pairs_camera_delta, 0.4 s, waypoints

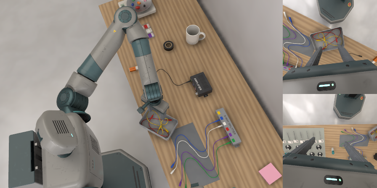R 217 440 1118, 12 42 90, -18 -88 44, 128. L 80 98 1497, 12 43 90, -79 -50 35, 68. Camera 1512, -12 -42 -90

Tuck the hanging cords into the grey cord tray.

R: position x=+0 y=+0 z=+0 rotation rx=+0.0 ry=+0.1 rz=+0.0 | L: position x=-7 y=-25 z=-53 rotation rx=+0.0 ry=-0.1 rz=+0.0 grip=+12
